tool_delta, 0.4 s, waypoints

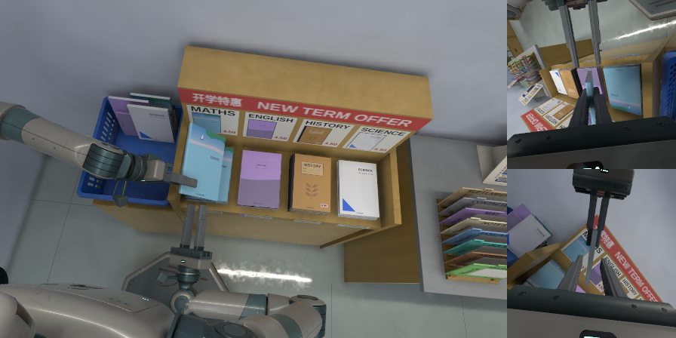R -88 926 204, 8 -15 99, 73 -66 -16, 40. L -108 889 271, 67 74 4, -73 66 16, 12. Base. Camera 1248, 8 94 34, 100 -9 0

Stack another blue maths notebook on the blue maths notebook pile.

R498499561499499500500 L500499501501499501488 B500500500
